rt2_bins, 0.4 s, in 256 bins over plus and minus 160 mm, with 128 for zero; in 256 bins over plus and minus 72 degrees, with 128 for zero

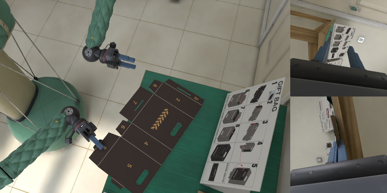R 643 -258 800, 88 -47 0, 1 0 -100, 1. L 664 147 842, 100 -3 0, 0 0 100, 50. Base. Camera 946 -469 1969, -14 38 -91, 96 27 -4

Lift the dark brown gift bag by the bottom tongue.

0 123 119 128 128 128 141 255 128 128 128 128 128 128 139 128 128 128
